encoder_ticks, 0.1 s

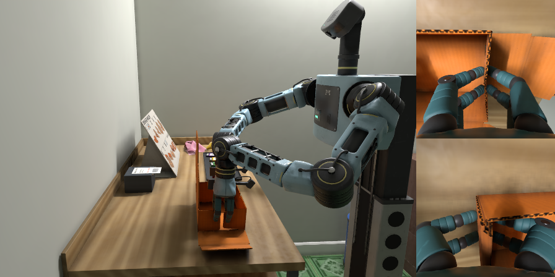R joints 70 25 -93 89 76 -70 -27, 459 -30 11, 0 17 -99, -3 99 17, 15, tips 19 -17 107, 19 14 104, -19 14 105, -19 -17 105. L joints 41 35 -50 98 50 -98 -44, 485 177 45, 7 0 -100, -2 100 0, 0, tips 18 6 130, 19 -8 126, -19 -7 126, -19 7 127. Torso joints 753. Base. Camera 555 1059 490, -3 -98 -22, -100 3 -1
2843,2331,987,3056,2911,1257,1744,15,19,-17,107,19,14,104,-19,14,105,-19,-17,105,2519,2446,1483,3166,2614,932,1551,0,18,6,130,19,-8,126,-19,-7,126,-19,7,127,753,0,0,2048

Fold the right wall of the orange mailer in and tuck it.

2861,2279,958,3018,2888,1196,1773,11,19,-15,105,19,12,104,-19,10,104,-19,-11,103,2519,2445,1483,3163,2615,933,1550,0,18,-3,126,19,3,120,-19,5,119,-19,-5,121,752,0,0,2048
